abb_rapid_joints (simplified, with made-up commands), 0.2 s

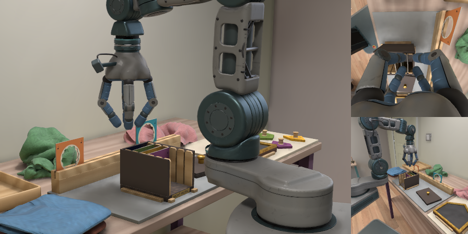R joints 37 -15 -9 117 0 73 48, 446 -205 958, -1 0 -100, 34 -94 -1, 30, tips 0 -25 157, 24 0 157, 0 24 157, -24 0 158. Torso joints 495. Base. Camera 61 1061 1248, 21 -96 -21, -98 -21 2
MoveAbsJ [37.4,-15.1,-9.4,116.7,-0.1,73.2,47.9], v10, fine, tool0;
g_MoveTo 29.7;
Set_thumb [0.0,-24.5,156.9];
Set_index [23.9,0.0,157.1];
Set_middle [0.0,24.2,157.0];
Set_ring [-24.1,0.0,157.6];
Set_torso [494.6];
Set_base [0.0,0.0,0.0];

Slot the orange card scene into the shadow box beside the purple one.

MoveAbsJ [33.0,-14.1,-1.1,108.1,-0.3,73.3,51.4], v300, fine, tool0;
Set_thumb [0.0,-24.6,156.9];
Set_index [24.1,0.0,157.1];
Set_middle [0.0,24.4,156.9];
Set_ring [-24.3,0.0,157.6];
Set_base [0.2,0.0,0.0];
